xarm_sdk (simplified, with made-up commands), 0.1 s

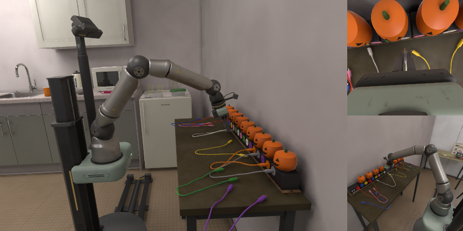R 671 -11 65, 34 -2 -94, -6 -100 0, 9. Base. Camera 402 -1018 418, 0 97 -26, 100 -1 -5
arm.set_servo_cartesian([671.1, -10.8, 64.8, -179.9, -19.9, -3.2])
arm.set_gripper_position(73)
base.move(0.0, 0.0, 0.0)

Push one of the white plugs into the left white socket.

arm.set_servo_cartesian([688.2, -15.5, 52.2, -179.9, -19.9, 0.0])
arm.set_gripper_position(2)
